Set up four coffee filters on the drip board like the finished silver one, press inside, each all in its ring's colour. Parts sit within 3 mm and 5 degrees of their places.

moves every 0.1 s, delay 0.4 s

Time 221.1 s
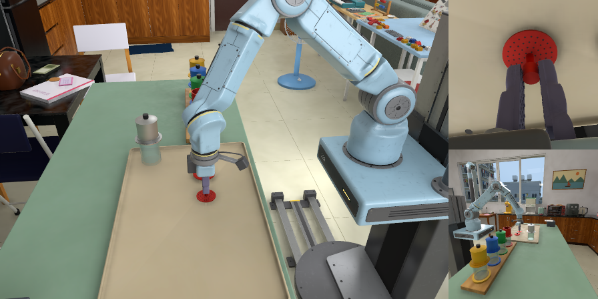C533 R488641425500600501490499600013e531528457

R498473521
R497470535
R497469544e517482533
R496471546
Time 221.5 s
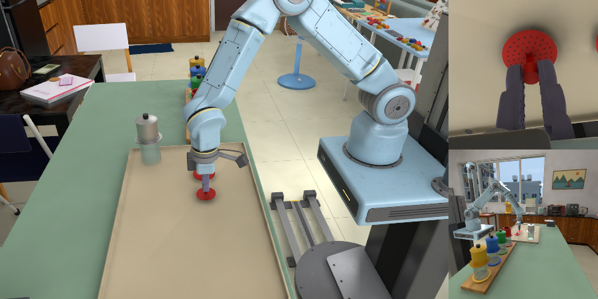C533 R488638426500600501490500600013e532527457

R496473547
R496473548
R496474548
R496475548
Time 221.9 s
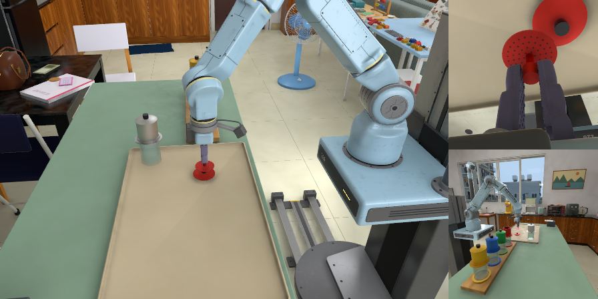C533 R486624444500600500490500600013e541518471

R496476548
R496476549
R495477548
R496477550
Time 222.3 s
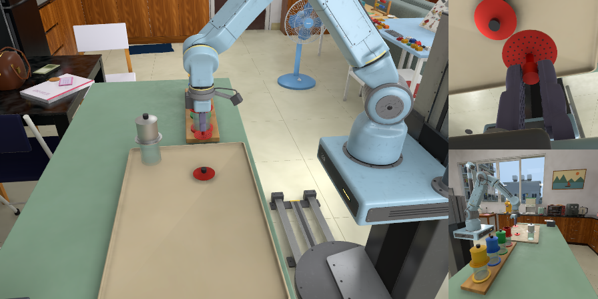C533 R484614462500600500490500599013e547514479

R496480551
R496484550e505503522
R496492546
R497499538
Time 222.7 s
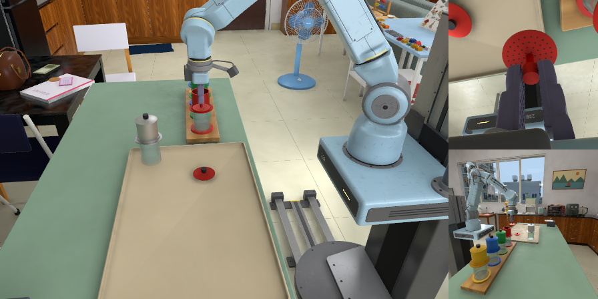C533 R482603483500600500490500599013e553511488

R498508525
R499513513
R499510504
hold
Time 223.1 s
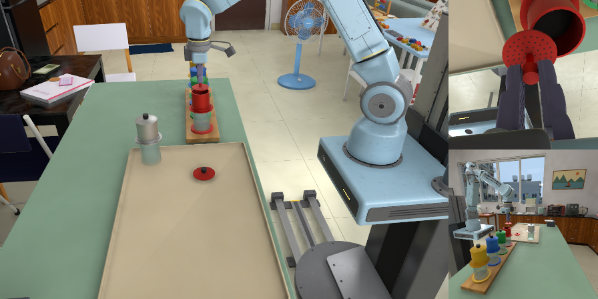C533 R480598504500600500490500599013e555512496

hold
hold
R500503500
R500507500
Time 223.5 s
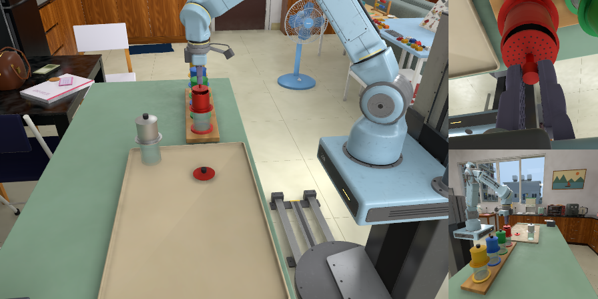C533 R480601509500600500490500599013e553515500

R500510500
R500511500
R500516500
R500521500
R500521500
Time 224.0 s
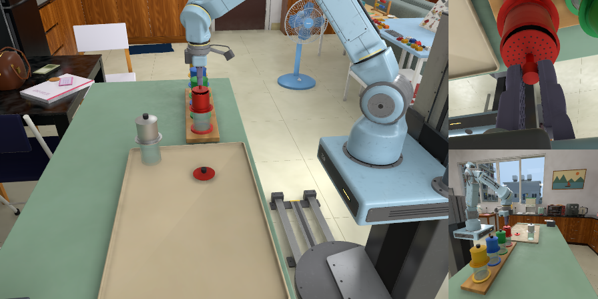C533 R480603509500600500490500599013e553515500

R500515499
R500507499
R500502500
hold
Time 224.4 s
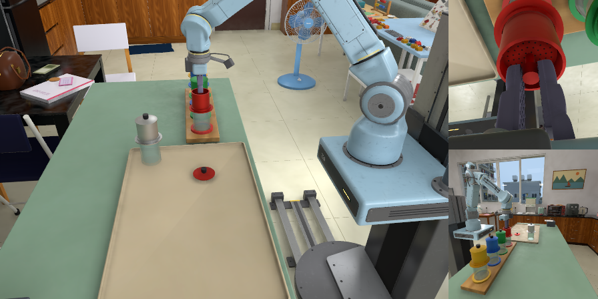C533 R480610509500600500490500600013e550517501

hold
R500501500500500500510
R500501500500500500507
hold
hold
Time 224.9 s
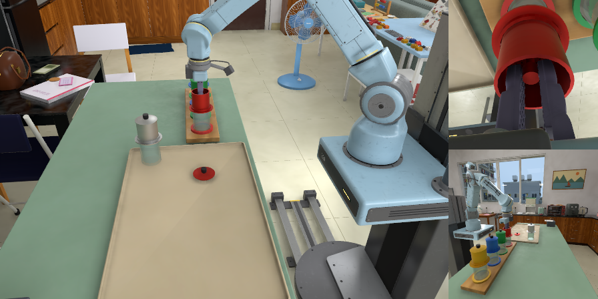C533 R480614509500600500490500599013e549519502

R500494499
R500485499
R501478495
R501475489
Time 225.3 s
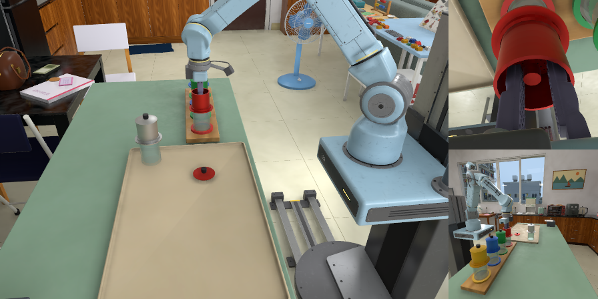C533 R480614509500600500490500599020e549519502

R501481477
R502493464
R503506454
R504514451e495499483
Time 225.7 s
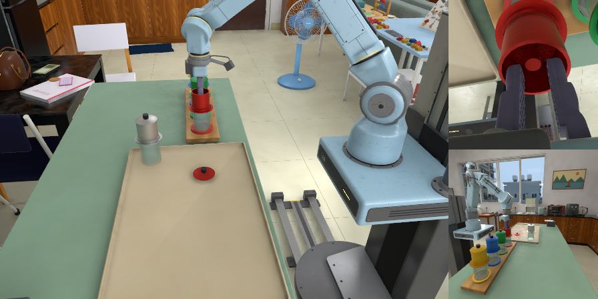C533 R480609508500600500490500600020e551516500

R504519451e491502484
R504522451
R503523451
R504523452
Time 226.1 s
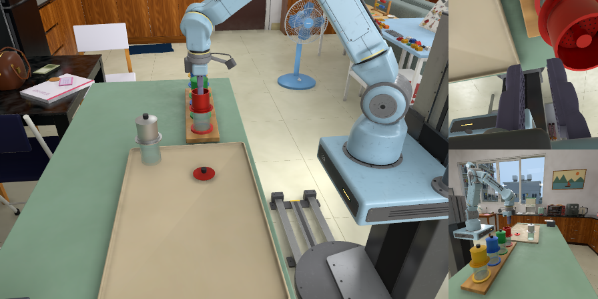C533 R481606491500600500490500599020e552513491

R504524453
R504528455
R502531461
R502533469
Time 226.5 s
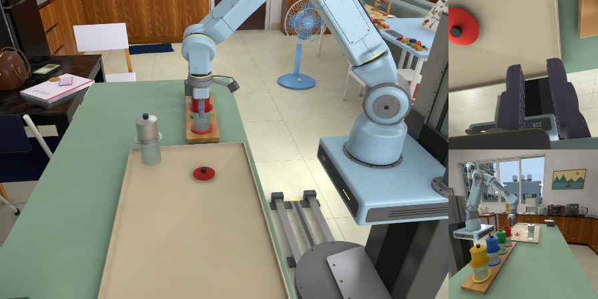C533 R483615470500600500490500600020e546515483

R502531478
R501525489
R500515497
R500507499
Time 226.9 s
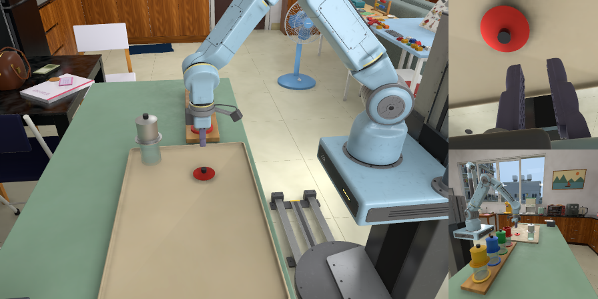C533 R485628451500600500490500600020e538520473

hold
hold
hold
R500507501500500500509
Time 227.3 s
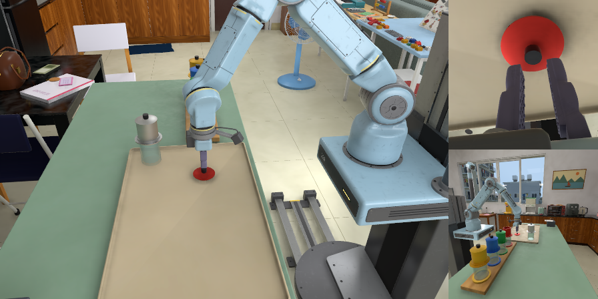C533 R486637447500600500490500600020e534524470

R500514501
R500514500
R500509499
R500504500
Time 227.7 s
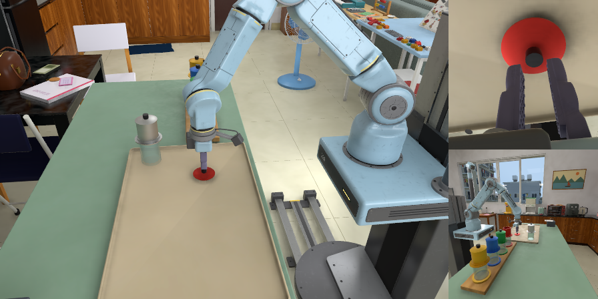C533 R486638447500600500490500600020e534524470

hold
hold
hold
R500500500500500500472
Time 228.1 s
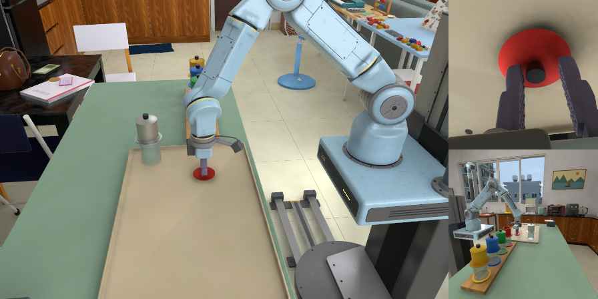C533 R486643447500600500490500600029e531527470

hold
hold
hold
hold
hold
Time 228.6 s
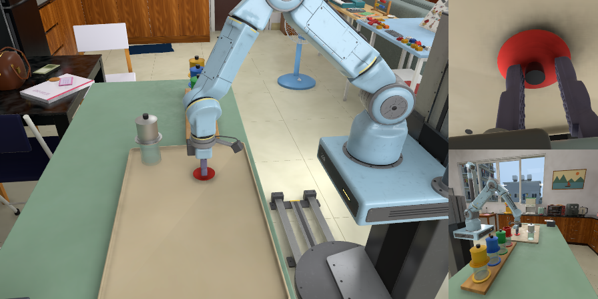C533 R486643447500600500490500600021e531527469

R500494500
R500485500
R500473504
R499461511e520481515
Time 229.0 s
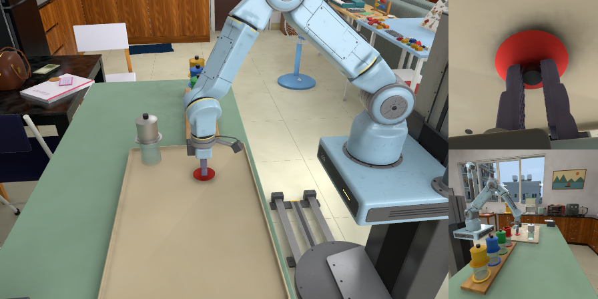C533 R486643447500600501490499600015e531527469

R498455519
R498455528
R498461534
R497466539
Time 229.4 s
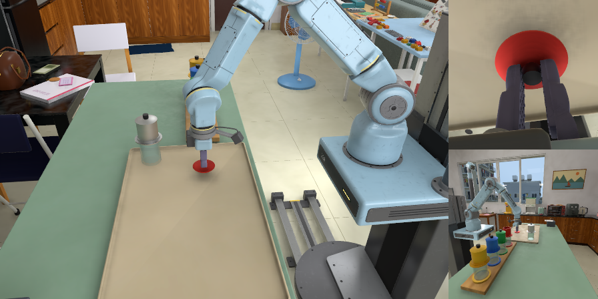C533 R485634448500600501490499600015e534524471

R496469544
R497473545
R496476547
R496478550
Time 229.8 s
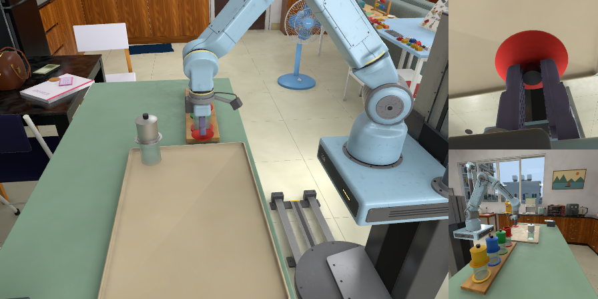C533 R484614463500600500490500600015e547514481

R496482550
R496484551
R497491546
R497500540e498507520
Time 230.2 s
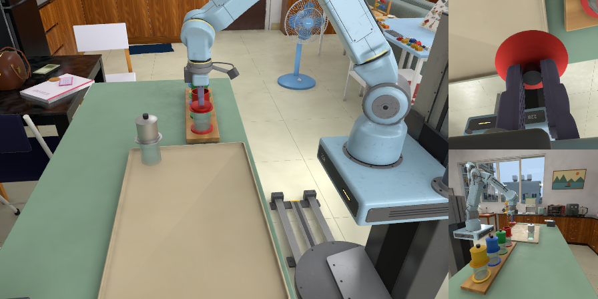C533 R482603484500600500490500599015e553511489

R497508529
R498515517
R500513505
R500507501
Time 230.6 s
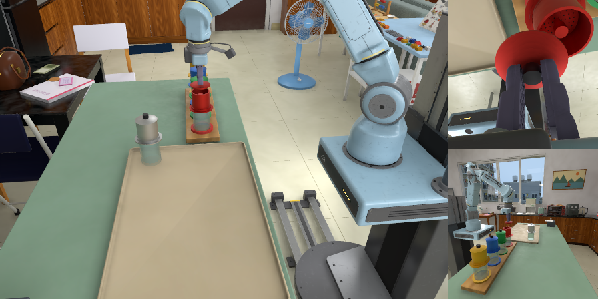C533 R481598502500600500490500599015e555512495

hold
R500500500
hold
R500502500
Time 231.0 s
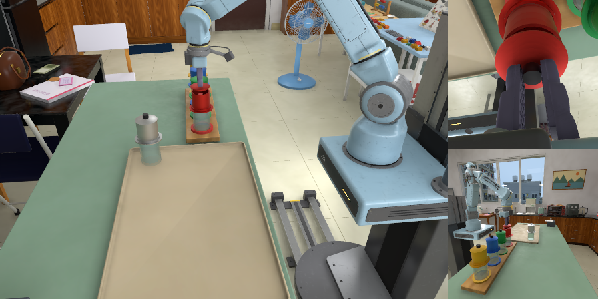C533 R480603508500600500490500599015e553515500

R500505500
R500508500
R500509500
R500507500
hold
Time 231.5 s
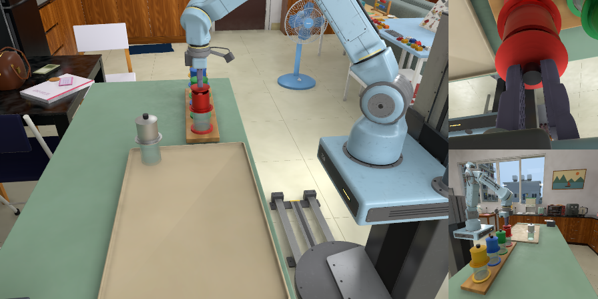C533 R480605509500600500490500599015e552515500

hold
R500501500500500500540
R500501500500500500540
R500500500500500500540
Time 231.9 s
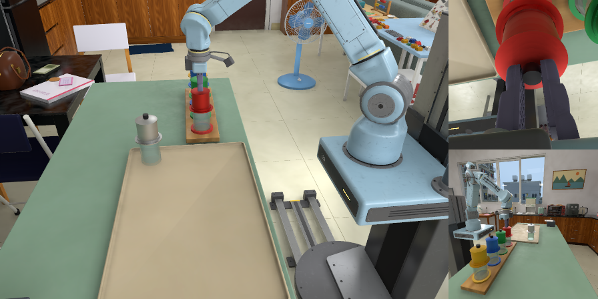C533 R480607509500600500490500599015e551516501

R500500500500500500540
R500500500500500500533
hold
hold
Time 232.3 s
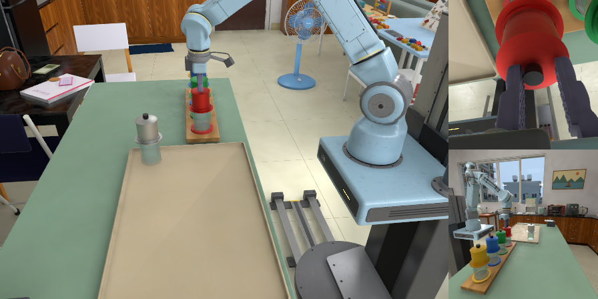C533 R480607509500600500490500599032e551516501

hold
R500498500
R501489499
R504479499
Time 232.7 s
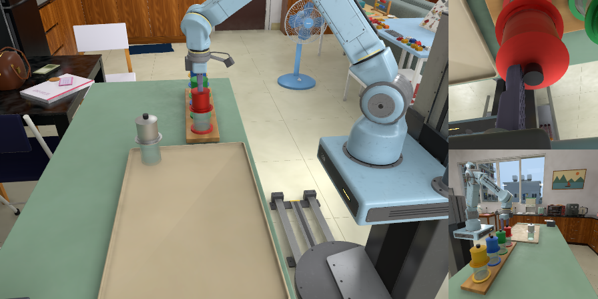C533 R480607509500600500490500599072e551516501

R515470501
R528466503
R538466504
R543471504
R542480505
